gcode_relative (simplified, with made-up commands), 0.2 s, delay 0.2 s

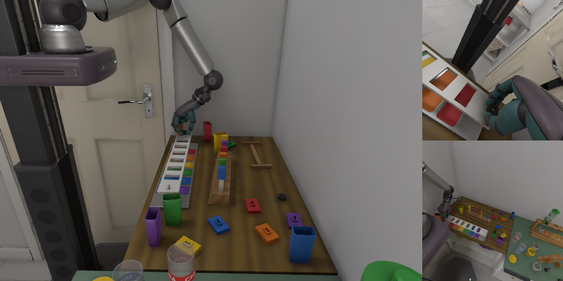R 379 160 70, 0 1 -100, -100 1 0, 15, tips 16 35 123, 24 62 125, 6 68 124, -10 40 62, -21 40 56. Camera 438 -843 493, 4 91 -42, 100 -4 1

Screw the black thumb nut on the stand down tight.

G91 G1 X-0.4 Y0.7 Z0.5 A0.0 B0.1 C-4.0 S0.5
M100 (index) 0.0 1.0 0.6
M100 (ring) 0.0 -0.1 -0.9
M100 (little) 0.1 0.1 -1.3
